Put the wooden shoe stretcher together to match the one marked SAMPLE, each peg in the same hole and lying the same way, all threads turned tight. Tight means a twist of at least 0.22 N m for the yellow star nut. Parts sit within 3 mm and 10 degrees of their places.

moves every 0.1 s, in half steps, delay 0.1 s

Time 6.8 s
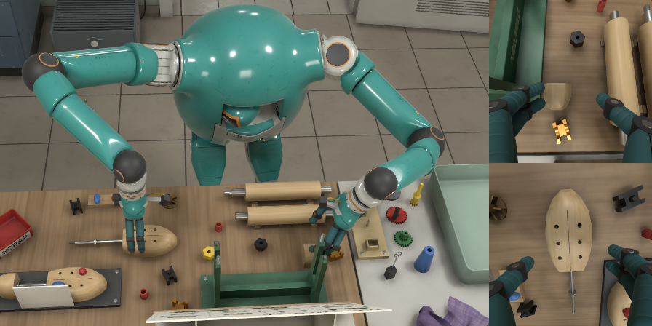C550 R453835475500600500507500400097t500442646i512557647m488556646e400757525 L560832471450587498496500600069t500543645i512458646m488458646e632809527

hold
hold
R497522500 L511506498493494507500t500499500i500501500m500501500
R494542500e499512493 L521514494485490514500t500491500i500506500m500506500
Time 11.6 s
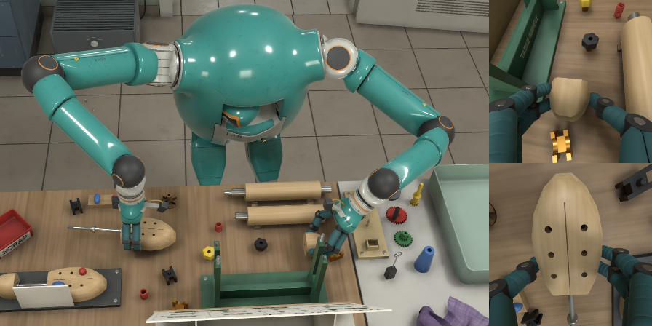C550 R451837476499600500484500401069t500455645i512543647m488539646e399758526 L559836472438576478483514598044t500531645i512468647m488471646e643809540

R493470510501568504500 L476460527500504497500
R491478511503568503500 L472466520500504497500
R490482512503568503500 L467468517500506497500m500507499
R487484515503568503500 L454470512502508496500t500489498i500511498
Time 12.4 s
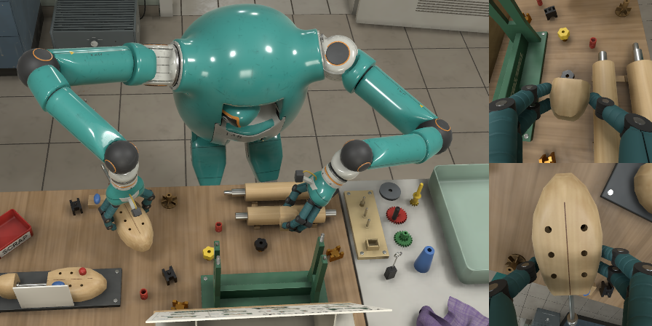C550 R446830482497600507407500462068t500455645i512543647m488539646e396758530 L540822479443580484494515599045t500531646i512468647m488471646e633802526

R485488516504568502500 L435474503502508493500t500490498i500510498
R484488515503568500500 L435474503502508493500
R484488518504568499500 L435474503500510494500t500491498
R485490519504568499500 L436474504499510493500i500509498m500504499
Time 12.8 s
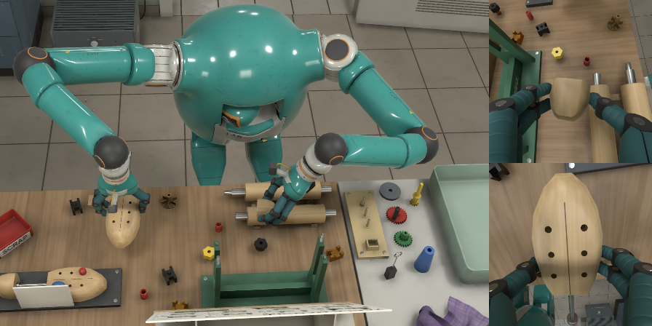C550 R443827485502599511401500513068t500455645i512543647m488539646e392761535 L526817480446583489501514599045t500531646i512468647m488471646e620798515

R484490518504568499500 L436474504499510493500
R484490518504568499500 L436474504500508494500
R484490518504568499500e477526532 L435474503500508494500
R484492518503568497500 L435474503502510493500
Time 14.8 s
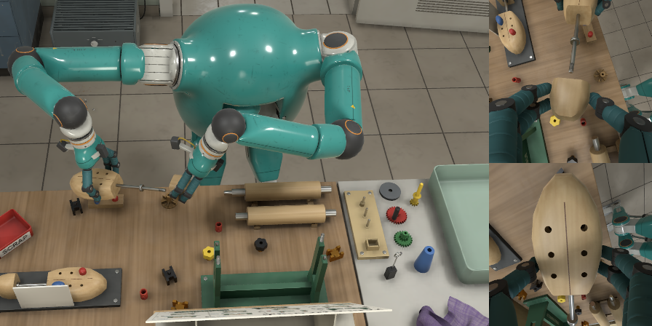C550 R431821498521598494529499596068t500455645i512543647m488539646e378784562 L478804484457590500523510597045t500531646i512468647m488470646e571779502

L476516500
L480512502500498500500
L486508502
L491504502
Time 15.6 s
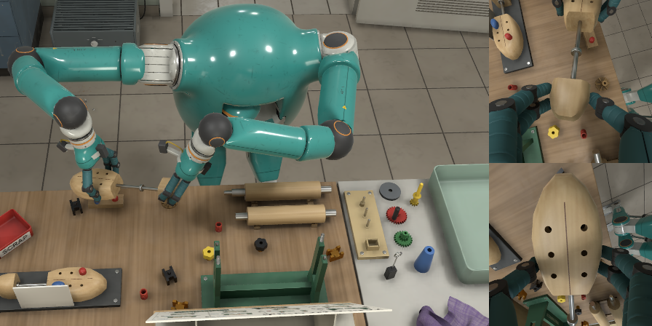C550 R431821498521598494529499596068t500455645i512543647m488539646e378784562 L472807485457590501522510597045t500531646i512468647m488470646e566780502

hold
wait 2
L491502502
L481506506501500501500
L473508509
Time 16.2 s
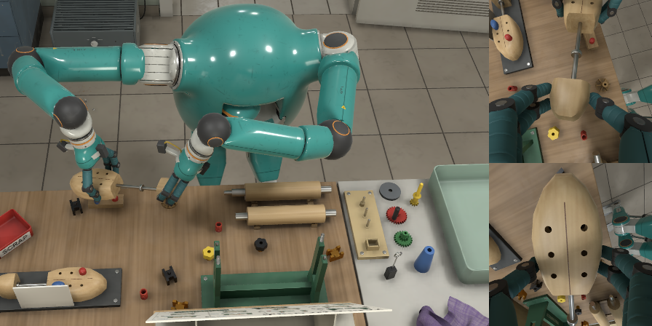C550 R431821498521598494529499596068t500455645i512543647m488539646e378784562 L470808485457590501522509597045t500531646i512468647m488470646e564780503

L470510509
L470510509500500503500
L473508509
R501498501499500501500 L477508508500498503500
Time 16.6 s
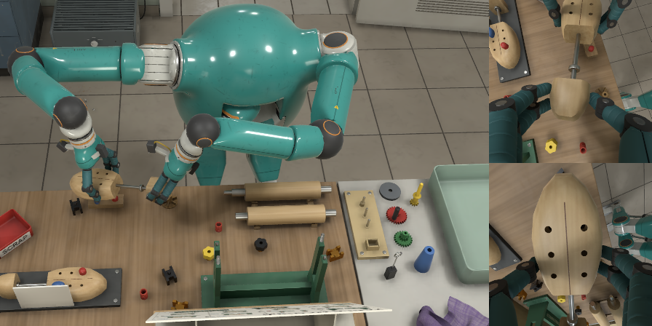C550 R431821498521598494529499596068t500455645i512543647m488539646e378784562 L464810487455590501522509597045t500531646i512468647m488470646e559781503

L480508508
R500498500 L484508506
L487506504
L494502503501500501500
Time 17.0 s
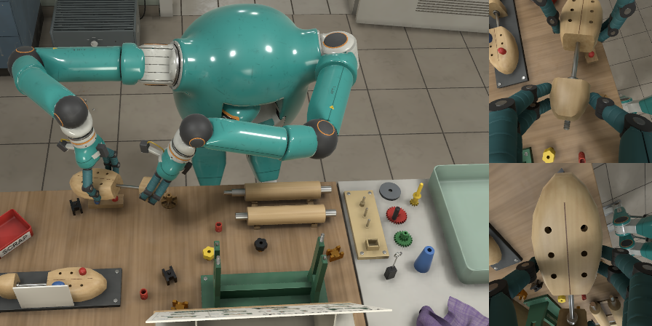C550 R431821498521598493529500596068t500455645i512543646m488539646e378784562 L460811488455589501521510597045t500531646i512468647m488470646e557782504

L499500501
hold
hold
Lt500495499i500505499m500503499
Lt500501500i500501500m500501500
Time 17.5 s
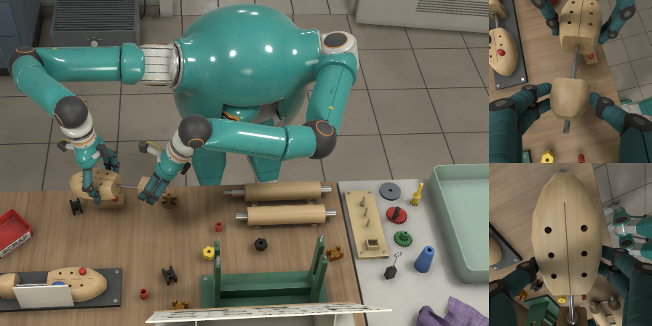C550 R431821498521598493529500596068t500455645i512543646m488539646e378784562 L460812489454589501521509597045t500531646i512468647m488470646e557782504

Lt500502500i500499500m500498500
Lt500502500i500497500m500497500
Lt500503500i500496500m500496500
Lt500506500i500494500m500493500
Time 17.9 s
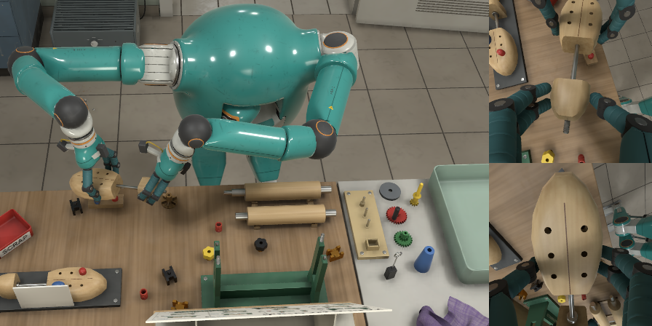C550 R431821498521598493529500596068t500455645i512543646m488539646e378784562 L460811489454589501521509597051t500534646i512466647m488468646e557782504

Li500496500
hold
Lt500501500
hold
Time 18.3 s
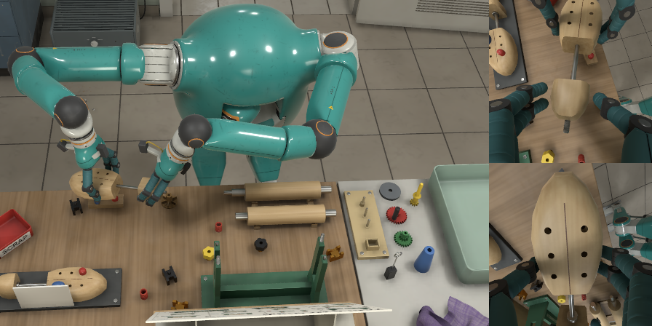C550 R431821498521598493529500596068t500455645i512543646m488539646e378784562 L460811489454589501521509597060t500539646i512462647m488462646e557782504

L508486500
L523458498
L546446491501496499500
L570452479506486497500
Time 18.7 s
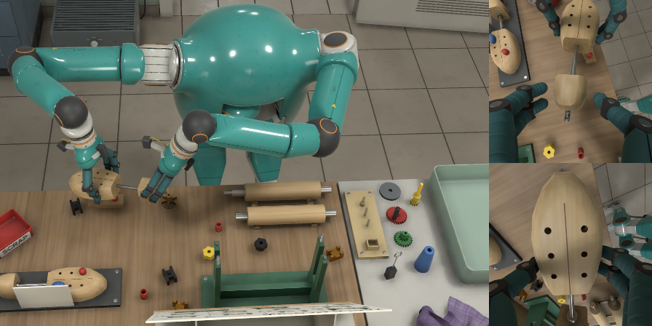C550 R431821498521598493529500596068t500455645i512543646m488539646e378784562 L465804488454589501520509598060t500539646i512462647m488462646e560778503

L577470475514468495500
L566492480527448491500
L547506489533436489500
L537512493533430489500
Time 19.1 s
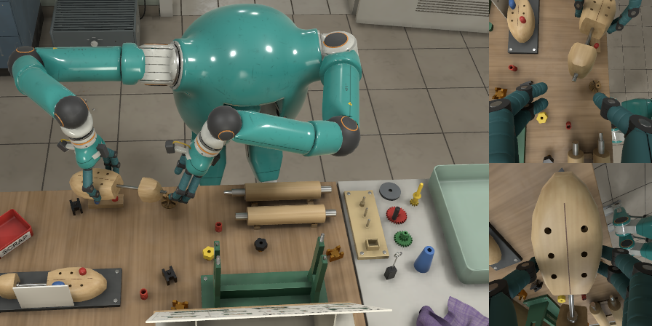C550 R432821498521598493529500596068t500455645i512543646m488539646e378784562 L478801484458591501491495599060t500539646i512462647m488462646e569777502

L531512496530428489500
L528514496530428489500
L527514494529426490500
L527514494527426488500
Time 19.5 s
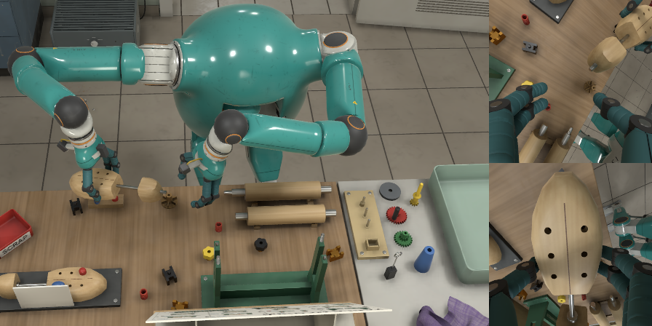C550 R431821498521598493529500596068t500455645i512543646m488539646e378784562 L486804482465593501436475572060t500539646i512462647m488462646e574776502

L527516494526426490500
L526518493525426488500
L524518491523426490500
L520518490523426490500
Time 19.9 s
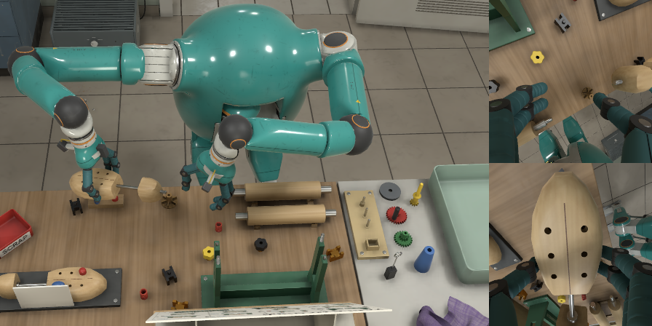C550 R431821498521598493529500596068t500455645i512543646m488539646e378784562 L491808481471596501406472521060t500539646i512462647m488462646e577775502

L520520490520426490500
L519522488519424488500
L519522488517424489500
L518522487517424489500
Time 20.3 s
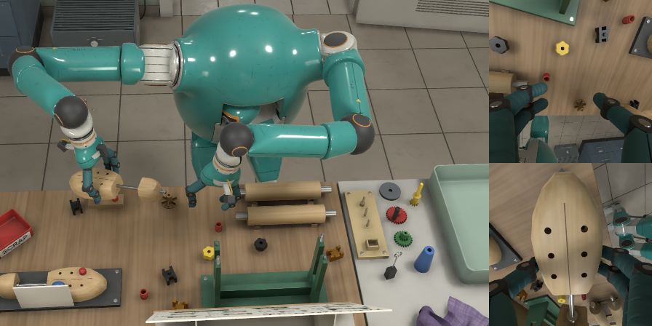C550 R431821498521598493529500596068t500455645i512543646m488539646e378784562 L496813478478598500409480463060t500539646i512462647m488462646e577775502

L516522485516424491500
L513524485515424489500e494506500
L513526485512422489500e490506498
L511526485512422489500e492506500
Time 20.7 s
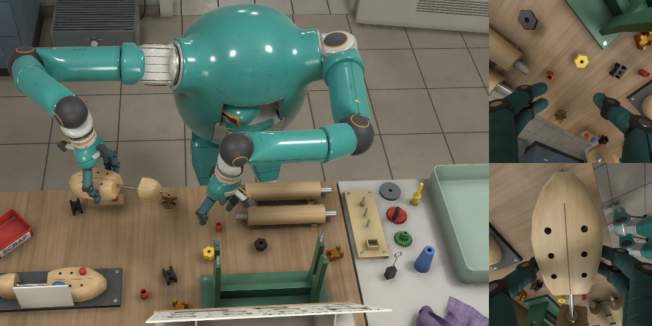C550 R431821498521598493529500596068t500455645i512543646m488539646e378784562 L499818475485599500444491418060t500539646i512462647m488462646e577776502

R496488496499500496500 L506526483510424491500
R488470490496498487500 L504524483510422491500
R480450481495498480500 L498524483507422490500
R471432475494496473500 L492524483506422489500
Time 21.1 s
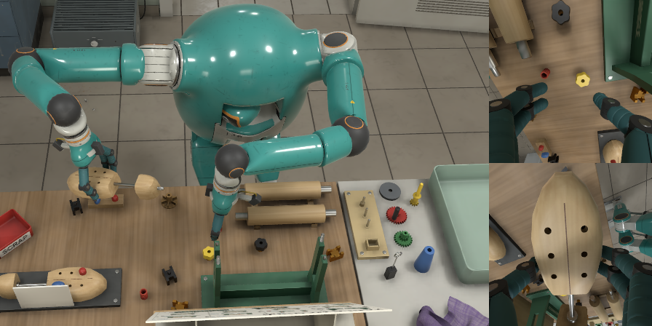C550 R429815496529595492528500596068t500455645i512543646m488539646e378786562 L500823471491600500498500400060t500539646i512462647m488462646e573776502

R471430472493496471500 L487526482506422489500
R476442476494498476500 L482528481505422490500
R484462485496498484500 L481540482502430490500
R492482494 L482558487500442492500
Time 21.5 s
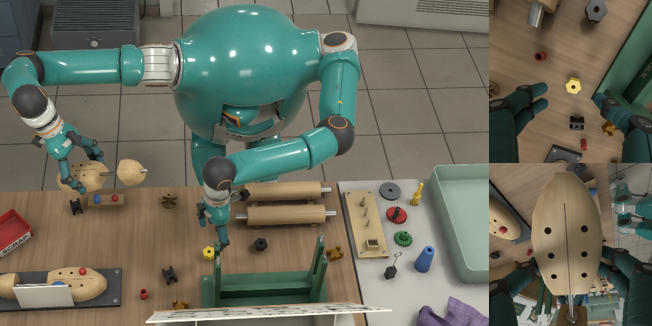C550 R424803491545588489526499597068t500455645i512543646m488539646e378787561 L497830467498600500553501415060t500539646i512462647m488462646e564778503

R499496499499500499500 L489556491499460496500
L496528496499482499500
hold
hold
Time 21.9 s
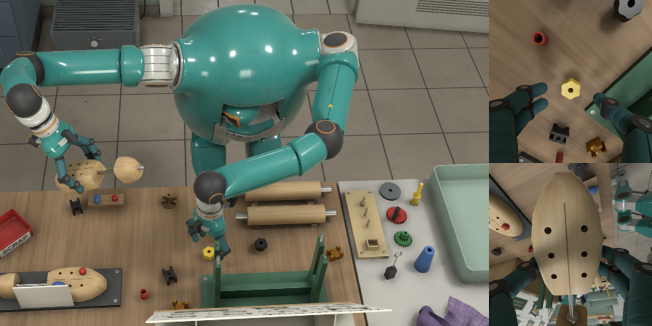C550 R424802490546588488526499597068t500455645i512543646m488539646e378787561 L496838465500600500567500426060t500539646i512462647m488462646e560781503

R500498500
L501510499t500495500i500505500m500505500
L500528497
L499540499500498500500t500495500i500505500m500505500
L499538499t500495500i500505500m500505500
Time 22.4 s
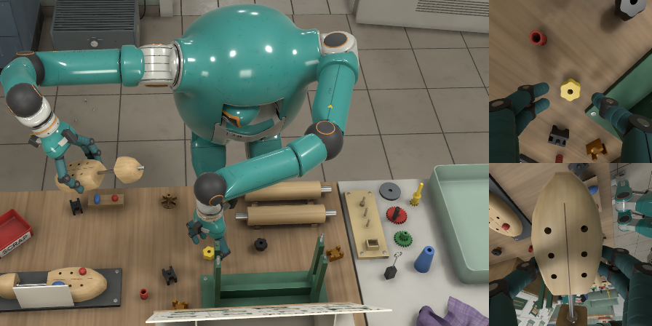C550 R424802490546588488526499597068t500455645i512543646m488539646e378787561 L495841465500600500567500426052t500535646i512466647m488466646e560784503

L500526500500500500500t500493498i500505499m500505499
L500512500t500498500i500503500m500502500
Li500501500
hold
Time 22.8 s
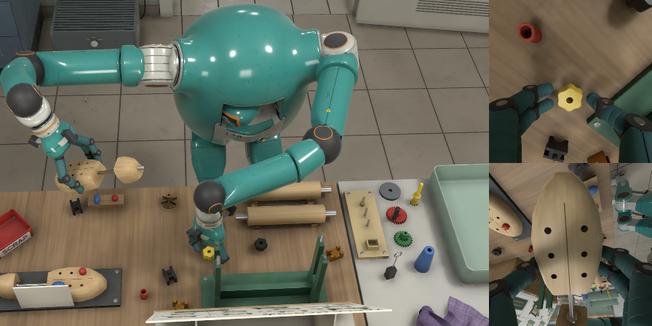C550 R424802490546588488526499597068t500455645i512543646m488539646e378787561 L495846465500600500567500426044t500531645i512470647m488470646e560786503

hold
Lt500495500i500505500m500508500
L500500503m500510500
Lt500494500i500505500m500505500
Lt500494500i500505500m500505500
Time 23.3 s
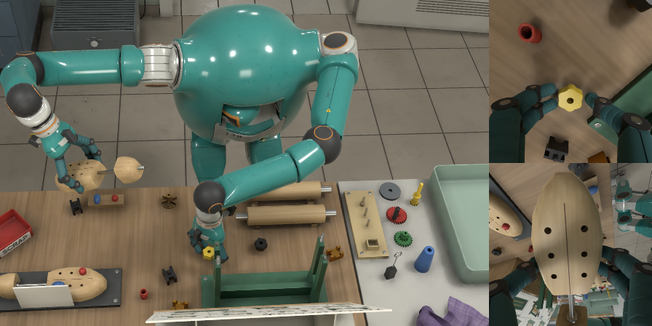C550 R424802490546588488526499597068t500455645i512543646m488539646e378787561 L495846465500600500567500426034t500526646i512475647m488477646e560786503

Lt500495500i500505500
Lt500496499i500503500
Lt500490496i500507498m500508498
Lt500485494i500511496m500511496
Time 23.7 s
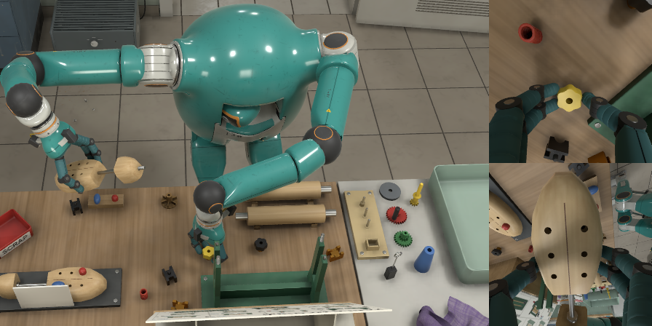C550 R424802490546588488526499597068t500455645i512543646m488539646e378787561 L495846465500600500567500426027t500522645i512477647m488479647e560786503

L500482500501498501500t500488496i500510497m500510497
L499452501501496504500i500510497
L494424503505488514500
L490412507510476529500
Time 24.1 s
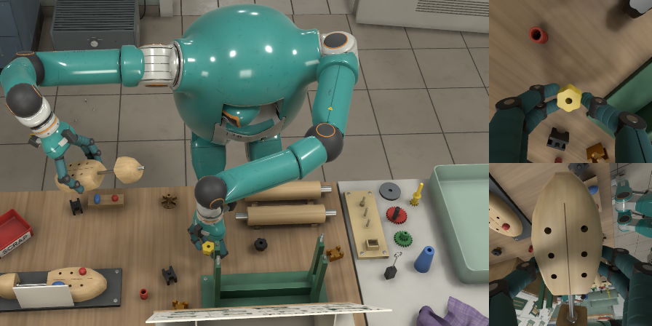C550 R424802490546588488526499597068t500455645i512543646m488539646e378787561 L494837466495600502570505429025t500521645i512478646m488480646e562782503

L485408511515470537500t500489497m500508498
L483410511520468539500
L483412511521468538500
L483414511524468538500t500490497i500509498
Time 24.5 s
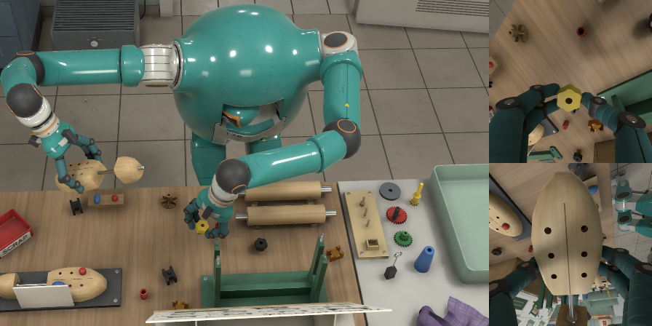C550 R424802490546588488526499597068t500455645i512543646m488539646e378787561 L490817468466593510579534450025t500521645i512478646m488480646e572779502

L483412511527470538500t500491497i500508498m500507498
L483414511528472537500t500492497i500507498m500506498
L483416511531472537500t500493497i500506498m500505498
L481414512534474537500t500494498m500505499
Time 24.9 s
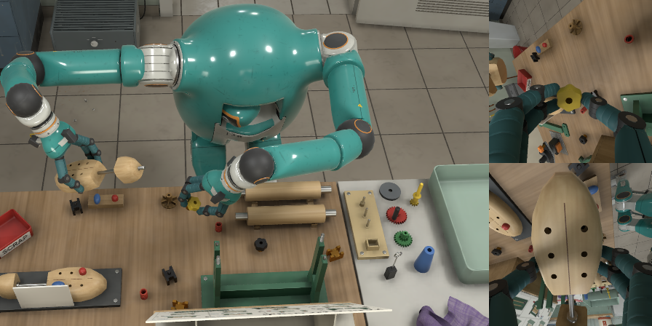C550 R424802490546588488526499597068t500455645i512543646m488539646e378787561 L485798471438577517574564478026t500522645i512478646m488480646e579779502

L481414512535478535500t500493498
L480414510537480534500t500490497i500508498m500507498
L471430513533482530500
L454450518526486522500
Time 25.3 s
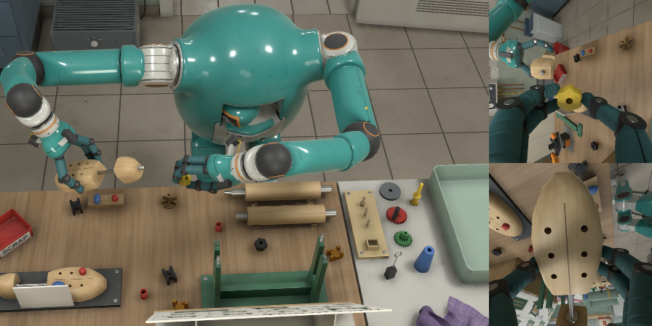C550 R424802490546588488526499597068t500455645i512543646m488539646e378787561 L480780474419554523556582507025t500522645i512478646m488481646e582781502

L454472518516494515500
L474488510507498507500
hold
Lt500492497i500507498m500506498
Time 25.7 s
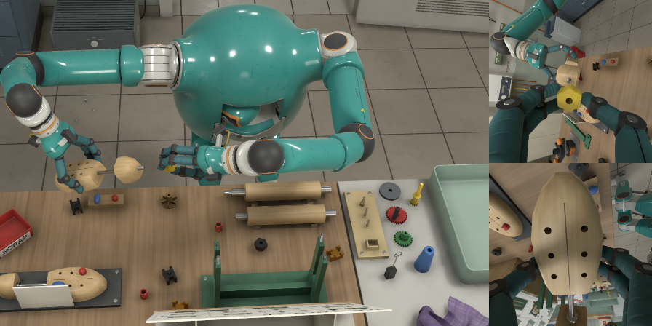C550 R424802490546588488526499597068t500455645i512543646m488539646e378787561 L474776476415546524551585515025t500522645i512478646m488481646e579782502

Lt500492498
hold
L497502500
L489506502
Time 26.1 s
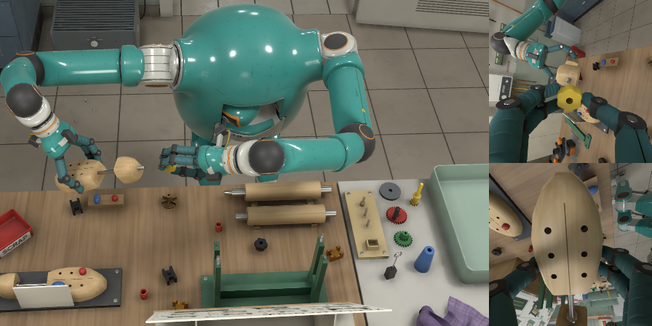C550 R424802490546588488526499597068t500455645i512543646m488539646e378787561 L474776476415546524550585515026t500522645i512478646m488481646e579782501

L480510505e483510499
L474512507t500492498i500506499m500505499
L473512506t500493498
L473512506i500505499m500504499
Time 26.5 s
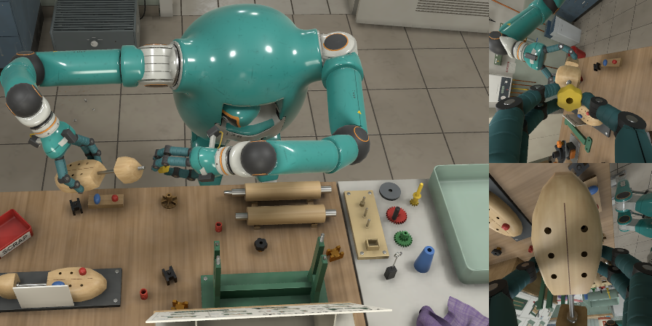C550 R424802490546588488526499597068t500455645i512543646m488539646e378787561 L468779477415546524551585515026t500522646i512478647m488480646e575783501

L477512505t500494498
L486508505m500504499
Lt500495499i500504499m500503499
hold
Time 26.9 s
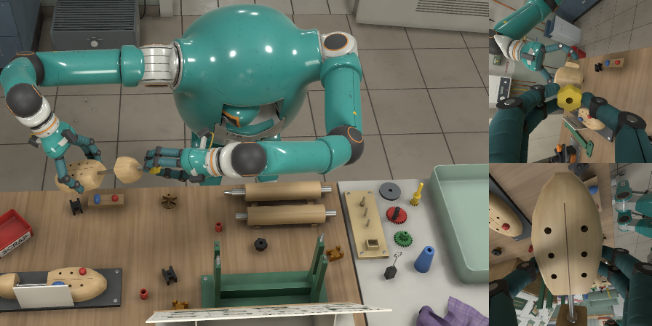C550 R424802490546588488526499597068t500455645i512543646m488539646e378787561 L465780478415546524551585515026t500522646i512478647m488480647e573784501

hold
Lt500495499i500503499
Lt500496499m500502499
L500498500
L497498500t500497499i500502499
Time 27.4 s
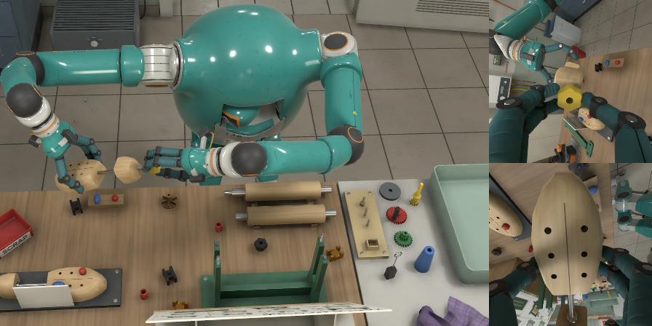C550 R424802490546588488526499597068t500455645i512543646m488539646e378787561 L465780478415546524551585515027t500523646i512478647m488480646e573784501

L491502502i500503499
L488506505t500495498
Lt500494498i500504499m500504499
Lt500493498i500505499
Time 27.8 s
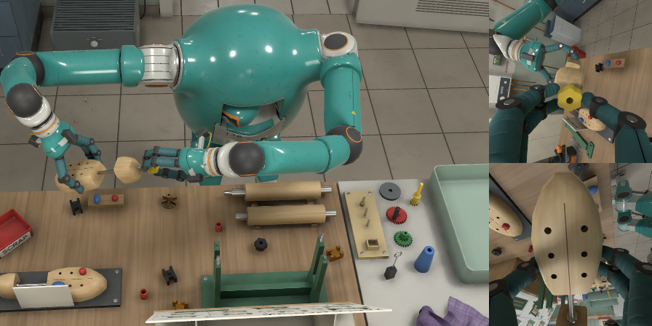C550 R424802490546588488526499597068t500455645i512543646m488539646e378787561 L463781479415546524551585515027t500523646i512478646m488480646e572784502

L500500500t500492498i500506499m500506499
Li500506498
hold
L496500501t500494498m500505498
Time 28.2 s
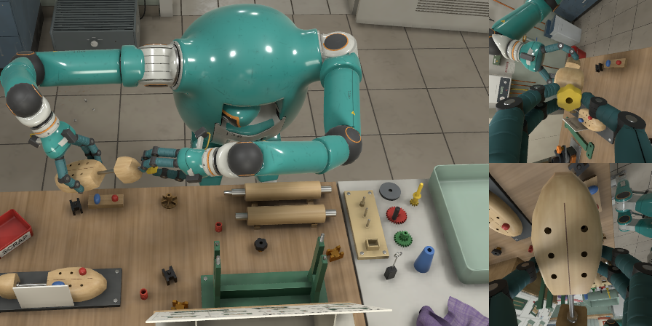C550 R424802490546588488526499597068t500455645i512543646m488539646e378787561 L463781479415546524551585515026t500522646i512478646m488480647e572784502

L491502502t500495498i500504499m500504499
L491504502m500503499
L493504501494504503500
L496502501463520513500t500493498i500505499m500504499
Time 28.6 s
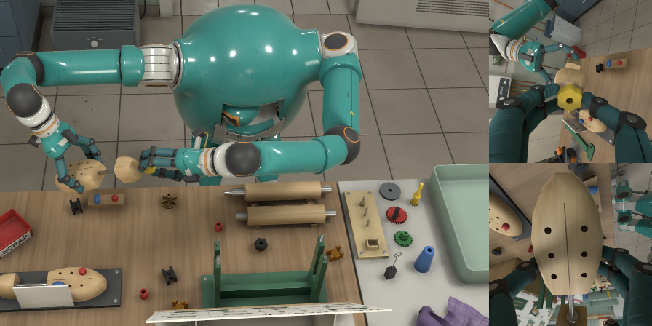C550 R424802490546588488526499597068t500455645i512543646m488539646e378787561 L462782479415546524551585514026t500523645i512478646m488481646e570784502

L499502499427538521500t500492498i500506499m500505499
L499502499411546525500i500507498
L499500499408548527500
L499500499408550527500t500493498i500506498
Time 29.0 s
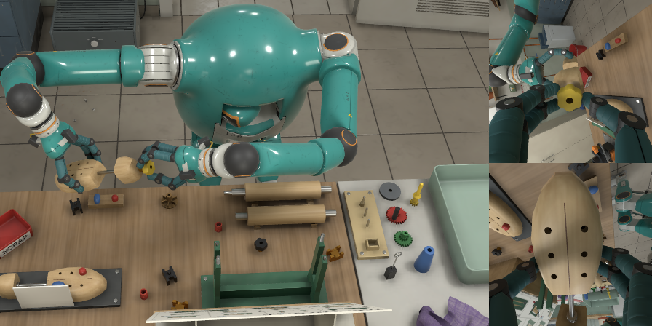C550 R424803490546588488526499596068t500455645i512543646m488539646e378787561 L461782479415546524533584457026t500522646i512478646m488481646e569787502

L499498499407550526500t500494498i500505499m500504499
L497498500408548527500
L499498501408548527500m500503499
L500500500408548527500t500495499i500505499
